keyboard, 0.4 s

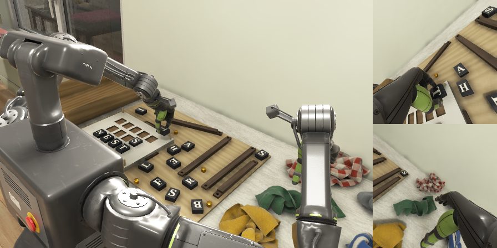R 333 505 628, 0 100 0, 66 0 75, 96, tips 15 -12 123, 21 106 124, 4 106 125, -13 107 122, -28 104 102. L -55 641 1010, -9 100 -2, -59 -7 -81, 16, tips 15 -25 124, 15 -68 125, 6 -45 62, -10 -43 56, -22 -42 51. Base. Camera 724, 3 52 85, 100 -5 0

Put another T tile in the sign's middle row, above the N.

L> a43 w14 q17 j1 x15
